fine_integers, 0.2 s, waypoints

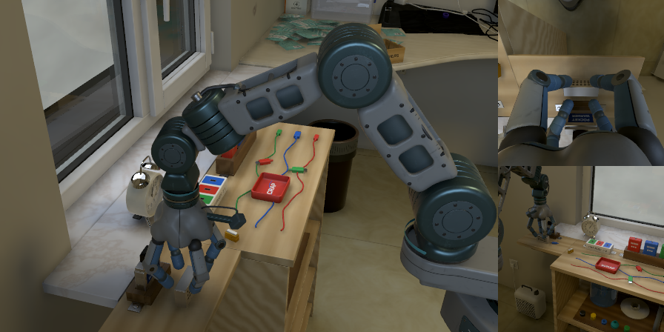R 520 -358 52, 0 0 -100, 100 3 0, 49, tips 0 -34 157, 35 0 157, 0 34 157, -34 0 157. Camera 767 321 694, -41 -76 -50, -88 47 1
52041,-35843,5223,-21862,-22549,24,4949,0,-3429,15682,3466,0,15717,0,3420,15721,-3431,0,15712

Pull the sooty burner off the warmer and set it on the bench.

52040,-35843,10223,-20858,-23481,24,5016,0,-3420,15685,3545,0,15708,0,3452,15711,-3417,0,15717
